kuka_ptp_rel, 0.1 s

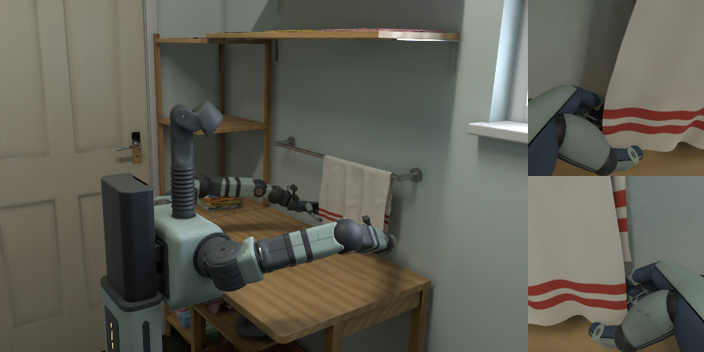R joints 111 33 45 74 -4 -7 5, 705 -119 75, 19 83 -52, 98 -22 0, 31, tips 13 18 104, 18 62 105, 3 62 105, -11 62 102. L joints 99 43 75 72 16 -11 -14, 704 154 88, 18 -85 -50, -98 -21 1, 30, tips 13 -19 104, 18 -60 105, 3 -63 105, -10 -62 102. Torso joints 518. Base. Camera -530 -1229 726, 55 80 -25, 82 -57 1

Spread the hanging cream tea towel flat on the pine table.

R: PTP_REL {A1 0.09, A2 -0.03, A3 0.02, A4 -0.10, A5 0.08, A6 -0.13, A7 0.07}
R: GRIP(27.8)
R: SET_middle({middle_x 0.0, middle_y 1.0, middle_z -0.1})
L: GRIP(24.9)
L: SET_ring({ring_x 0.0, ring_y 1.1, ring_z 0.0})
